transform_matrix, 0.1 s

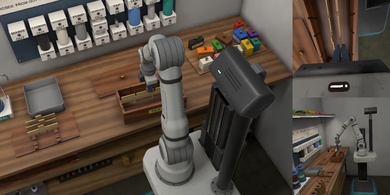R 12 -385 152, 0 1 -100, 8 100 1, 3. Base. Camera 404 638 1463, -21 -59 -78, -92 38 -3
matrix: -0.997 0.078 0.002 0.012 0.078 0.997 0.006 -0.385 -0.002 0.006 -1.000 0.152; gripper: 0.003
base: 0.000 0.000 0.000

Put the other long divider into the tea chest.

matrix: -0.997 0.078 0.001 0.013 0.078 0.997 0.004 -0.386 -0.001 0.004 -1.000 0.147; gripper: 0.000
